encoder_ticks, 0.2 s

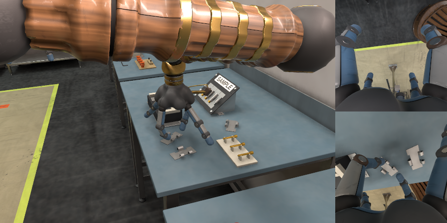R joints 39 81 -106 109 75 -78 -100, 605 -109 41, 0 0 -100, -99 11 0, 54, tips 0 -37 179, 146 0 157, 0 36 179, -143 0 160. L joints -22 87 83 120 -91 -97 -8, 503 523 257, 0 0 -100, 0 -100 0, 195, tips 0 110 179, 110 0 179, 0 -110 179, -110 0 179. Torso joints 407. Base. Camera -27 -573 521, 70 55 -46, 60 -80 -4
2488,2966,841,3293,2906,1160,909,54,0,-37,179,146,0,157,0,36,179,-143,0,160,1798,3041,2993,3410,1014,940,1961,195,0,110,179,110,0,179,0,-110,179,-110,0,179,407,0,0,2048

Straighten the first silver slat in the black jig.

2485,2956,830,3284,2894,1170,908,50,0,-34,179,146,0,157,0,33,179,-146,0,157,1798,3040,2993,3410,1014,940,1961,195,0,110,179,110,0,179,0,-110,179,-110,0,179,407,0,0,2048
